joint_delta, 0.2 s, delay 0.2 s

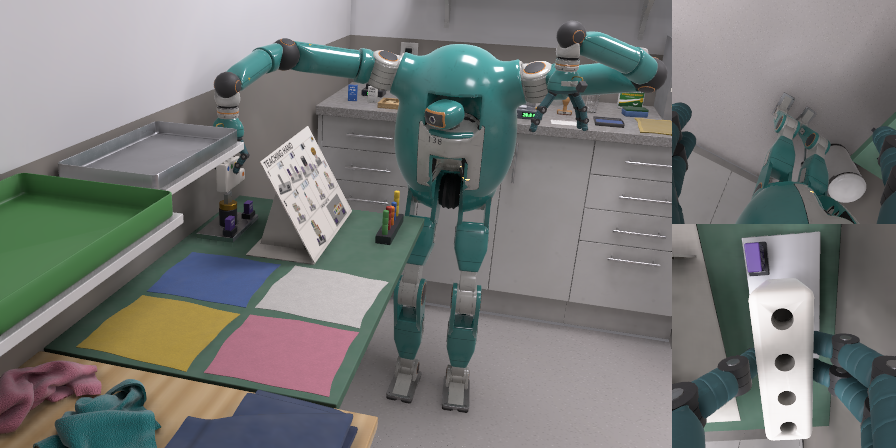R joints 88 87 -90 62 -71 78 -96, 484 -588 185, 0 -1 -100, -3 -100 1, 26, tips 0 -21 145, 12 22 146, -12 22 146. L joints 80 88 -34 123 -66 109 0, 340 296 353, 0 0 -100, 50 -87 0, 126, tips 0 75 145, 12 -74 147, -12 -74 147. Torso joints 469. Base. Camera 2300 161 776, -91 -22 -36, -24 97 3

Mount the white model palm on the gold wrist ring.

R494498500500500493500485t500527487i500478492m500476491 L499500500500500500500500 B500500500
